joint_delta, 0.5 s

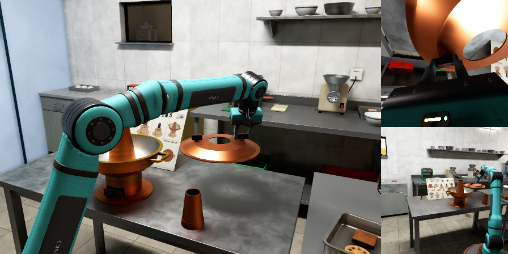R joints 5 18 72 20 77 -60, 891 0 225, 24 31 -92, -80 60 0, 40. Camera 14 -687 591, 64 72 -29, 75 -66 0

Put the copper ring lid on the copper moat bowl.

R452409512461531676461
